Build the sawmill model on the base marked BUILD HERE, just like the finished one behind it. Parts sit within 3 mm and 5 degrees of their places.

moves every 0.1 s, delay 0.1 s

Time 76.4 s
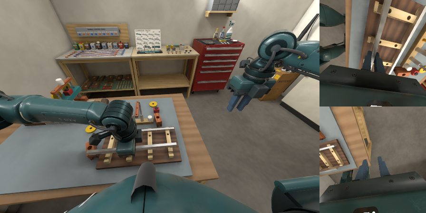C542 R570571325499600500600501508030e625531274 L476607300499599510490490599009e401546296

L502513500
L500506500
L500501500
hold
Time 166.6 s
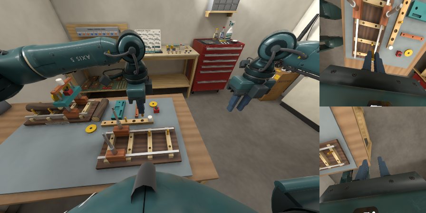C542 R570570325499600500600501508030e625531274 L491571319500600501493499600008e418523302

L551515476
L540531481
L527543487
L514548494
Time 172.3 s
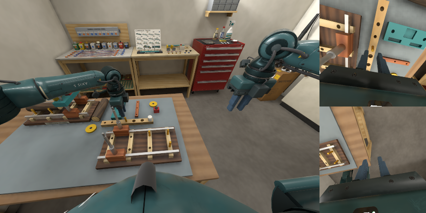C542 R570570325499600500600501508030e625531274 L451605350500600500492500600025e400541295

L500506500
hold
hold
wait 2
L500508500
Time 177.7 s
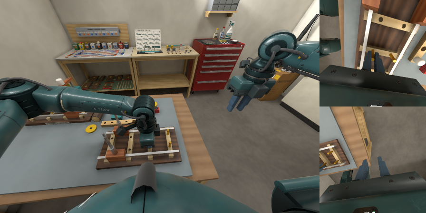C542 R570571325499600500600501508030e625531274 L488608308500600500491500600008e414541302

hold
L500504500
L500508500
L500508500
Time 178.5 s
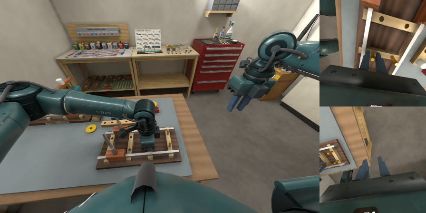C542 R570571325499600500600501508030e625531274 L488612308500600500491500600018e414542302

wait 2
L500491500
L500481500
L500475500
L500473500
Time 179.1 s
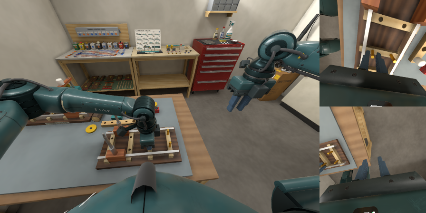C542 R570571325499600500600501508030e625531274 L488606308500600501491499600018e414539302

L500464500
L499455500500499500539
L494448504500493500500
L487446509500486500500
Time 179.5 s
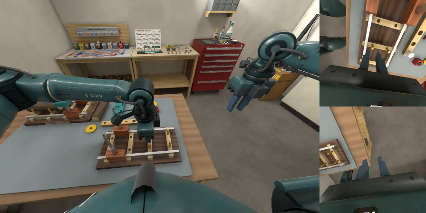C542 R570571325499600500600501508030e625531274 L487586309500600501487499599028e412529301

L475454519500482500500e480476486
L463466527500481500500e475483483
L456477533499479500500
L453485535500478500500
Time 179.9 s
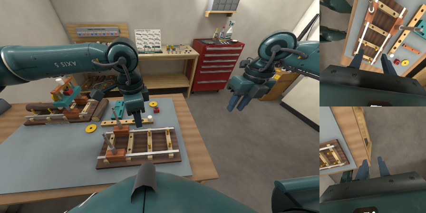C542 R570571325499600500600501508030e625531274 L475570318501600501463499593057e401522294

L452492536500477500500
L452495536500477500500
L452496537500477501500
L452495537500476501500
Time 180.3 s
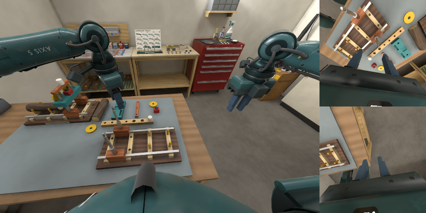C542 R570571325499600500600501508030e625531274 L454566334501600500433501574057e393523288

L452495536500476500500
L451496537500476500500
L451497537500476501500
L453498537501477501500
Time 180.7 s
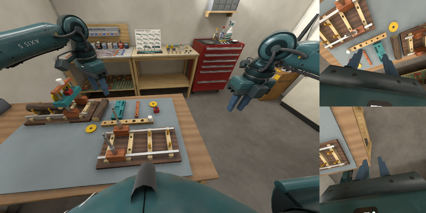C542 R570571325499600500600501508030e625531274 L432564350501600500411501545057e392523287

L453503538501478501500
L454511537500479501500
L461525532500481501500
L470540525501483501500
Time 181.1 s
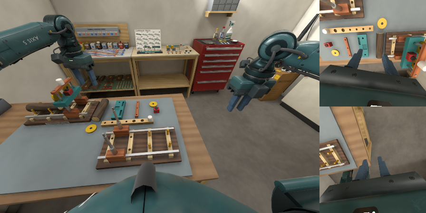C542 R570571325499600500600501508030e625531274 L412567365501600500401501513057e399526293

L482552515501487501500
L494558506501492500500
L501555502
L502548501
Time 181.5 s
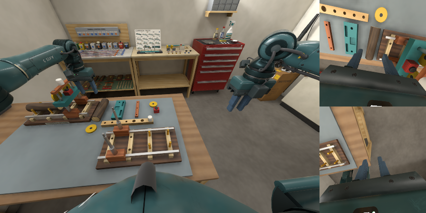C542 R570571325499600500600501508030e625531274 L405593371501600500400501496057e400537295

L501539501
L500531501
L500521500
L501513500
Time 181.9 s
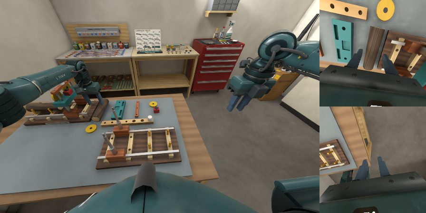C542 R570571325499600500600501508030e625531274 L405606371501600500400501496057e401544296

L501506500
hold
L500500500500499500500
hold
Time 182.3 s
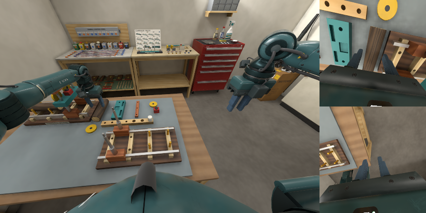C542 R570571325499600500600501508030e625531274 L405608371501600501400501496057e401545296

hold
L500510500500500501500
L499521501
L499526501
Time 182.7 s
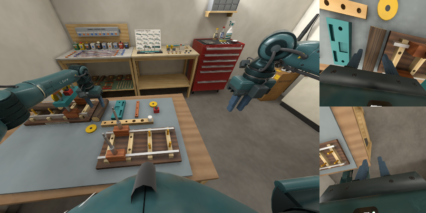C542 R570571325499600500600501508030e625531274 L405613371500600501400500495057e402547296

L500525500
L500519500
L500512500
L500506500
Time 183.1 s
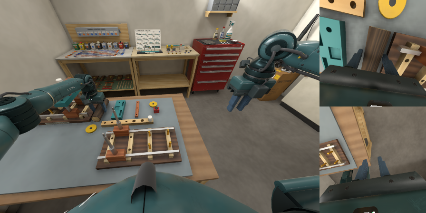C542 R570571325499600500600501508030e625531274 L405621371500600501400500495057e405551297

hold
hold
L500499500500500500481
hold
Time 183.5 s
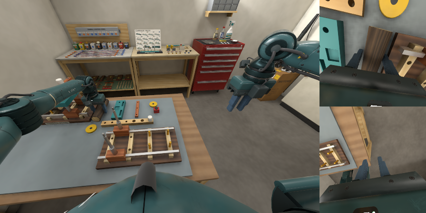C542 R570571325499600500600501508030e625531274 L405622371500600501400500495056e405552297

hold
hold
hold
hold
L500489500
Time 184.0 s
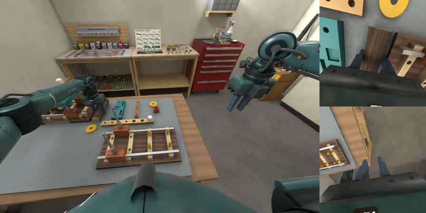C542 R570571325499600500600501508030e625531274 L405621371500600500400500495047e405551297

L500476500
L500462500
L501451499500502500500e491472499
L506444496500508500500
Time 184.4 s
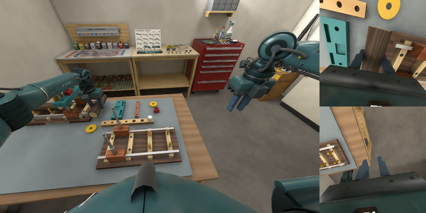C542 R570571325499600500600501508030e625531274 L405606371500600501400500496047e401543296

L514443491500514500500
L525448485500517500500
L536456479499519500500
L543465474499520500500
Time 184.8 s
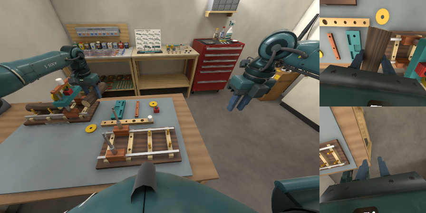C542 R570570325499600500600501508030e625531274 L416584365500600501402499521047e396531292

L547472472500521500500
L549476471500522500500
L551478471499523499500
L552479470499523499500
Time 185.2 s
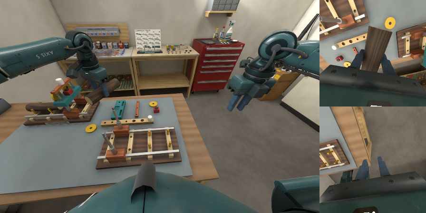C542 R570570325499600500600501508030e625531274 L439572350500600501417499555047e394526290

L552479470500523500500
L551480470500523500500
L551480471499523499500
L551479471499523499500e521485509
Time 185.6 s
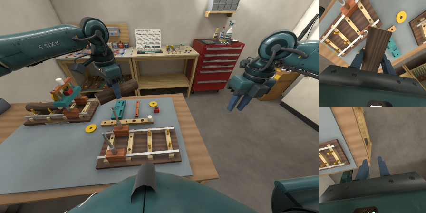C542 R570570325499600500600501508030e625531274 L459564339499600501437499578047e400521293

L551480470500522500500
L552482470500521500500
L552487470500521500500
L549500471500520499500
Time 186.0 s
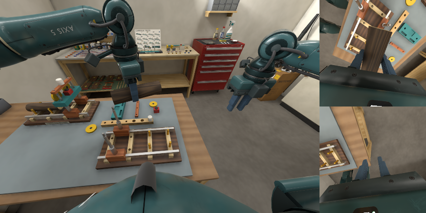C542 R570570325499600500600501508030e625531274 L481556325499600501466498594047e413515297

L545516473500518499500
L530536482499515500500
L514553492499511500500
L504560499500506499500
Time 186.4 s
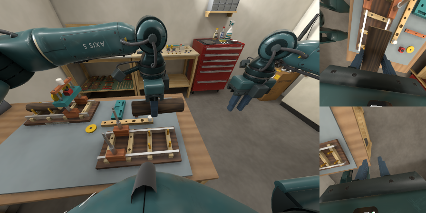C542 R570570325499600500600501508030e624531274 L495571317499600501489499599047e421521302

L501560500
L500554500e500526504
L500547500e502522503
L500539500e502519502
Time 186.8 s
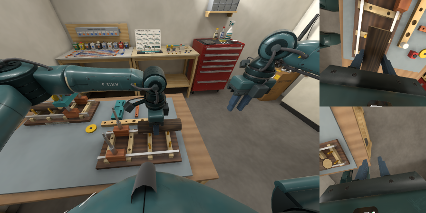C542 R570571325499600500600501508030e625531274 L495596317500600501491499600047e421534304

L500530500e501514501
L500521500
L500512500
L500506499
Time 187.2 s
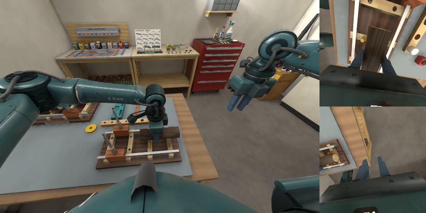C542 R570570325499600500600501508030e625531274 L495606317500600501491499600047e422538305

L500501500
hold
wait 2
L500504499
L499509499499500499500
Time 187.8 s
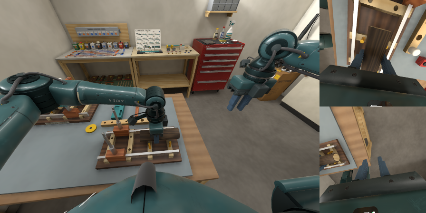C542 R570570325499600500600501508030e625531274 L495608317500600501491499600047e422539305

L499511499499501499500
L499509499
L500506499
L500505499500500500510
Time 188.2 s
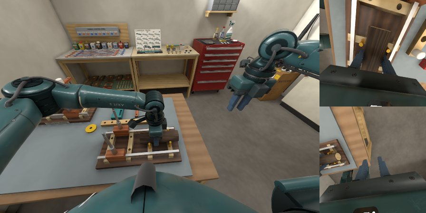C542 R570570325499600500600501508030e625531274 L495611317500600500491500600047e422541305

hold
hold
hold
hold
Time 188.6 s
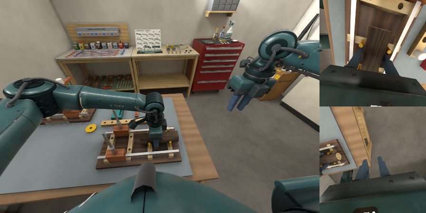C542 R570570325499600500600501508030e625531274 L495612317500600500491500600057e422542305

hold
L500490500
L500479500
L500470500
L499463499
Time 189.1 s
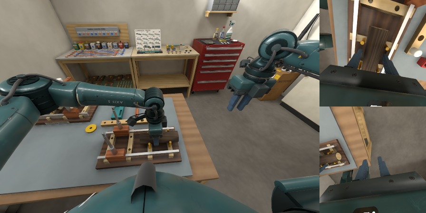C542 R570570325499600500600501508030e625531274 L495601317501600500491500600057e421538304

L496452500
L490447500
L475451498
L459460496
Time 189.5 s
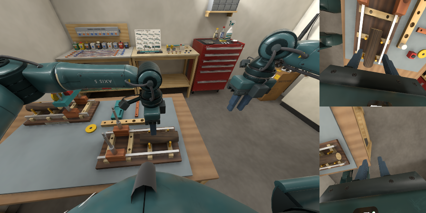C542 R570570325499600500600501508030e624531274 L489582316501600501491499600057e415527301

L448473495
L443483495
L441491495e452499467
L440495494e452503462
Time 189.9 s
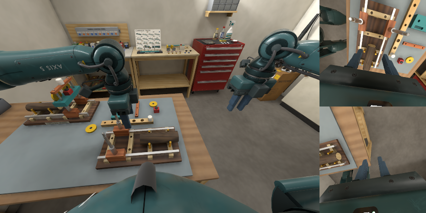C542 R570570325499600500600501508030e625531274 L465573314501600501491499600057e394525289

L439496494e458506460
L439497495e462506457
L440497495
L442497494
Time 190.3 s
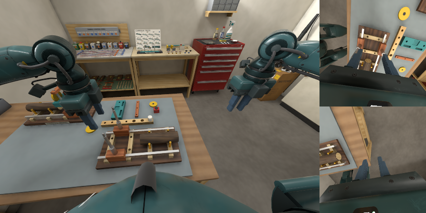C542 R570571325499600500600501508030e625531274 L435572311501600501491500600057e376528270

L446496495
L453497496
L462498497
L470498498
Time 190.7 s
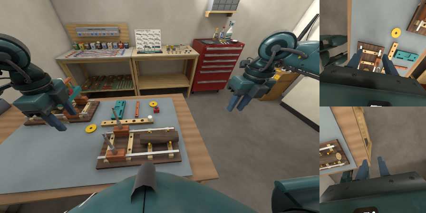C542 R570571325499600500600501508030e625531274 L416570310501600500491500600057e368532254

L479499499
L487499499
L494500499
hold
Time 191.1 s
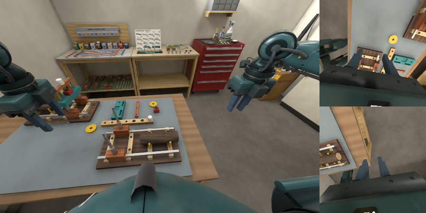C542 R570571325499600500600501508030e625531274 L411570309501600500491500600057e367533250

hold
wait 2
B500501501
B500504508
B500509520
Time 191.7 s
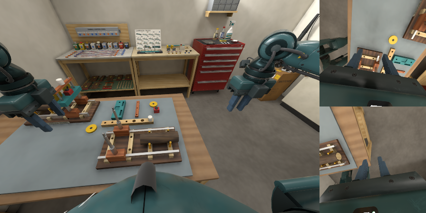C542 R570571325499600500600501508030e624531274 L411570309500600500491500600057e366533250

B499514534
B498520547
L499500500 B498525558
B498528566
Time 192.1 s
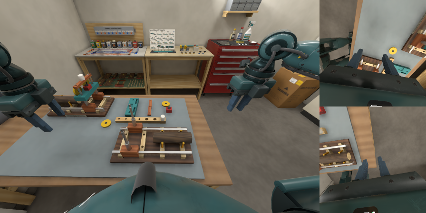C542 R570571325499600500600501508030e624531274 L411570309500600500491500600057e366533250

B497530571
B496531572
B497530570
B497528566
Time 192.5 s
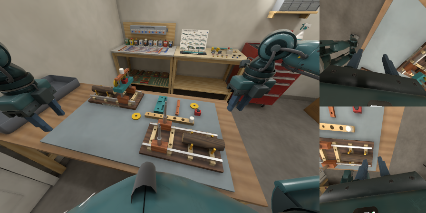C542 R570571325499600500600501508030e625531274 L411570309500600500491500600057e367533250

B498524559
B498521549
B499516537
B499510523
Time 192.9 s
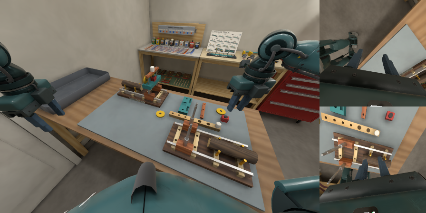C542 R570570325499600500600501508030e625531274 L411570309501600501491500600057e367533250

B500503509
hold
hold
hold
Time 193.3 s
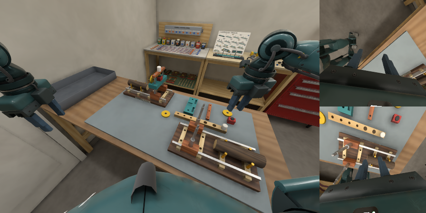C542 R570571325499600500600501508030e624531274 L411570309500600500491500600057e366533250

hold
hold
hold
R497506510500502500540
R493512521500504500540
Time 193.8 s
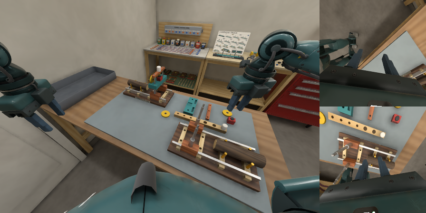C542 R569571327499600501600501507030e624531275 L411570309500600500491500600057e367533251

R490518532500506500540
R487523541500509500540
R485527548500512500540
R484529552501513500540
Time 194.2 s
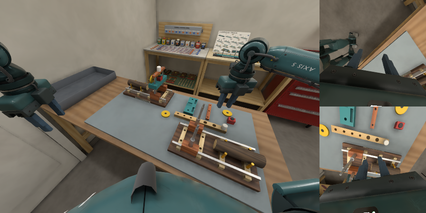C542 R564581344499600500600501494032e616532288 L411570309500600500491500600057e367533250

R483530554501514500540e467505536
R484530554501514500535e463506535
R484529553501514500500e458511535
R484530552501514500500e454515532
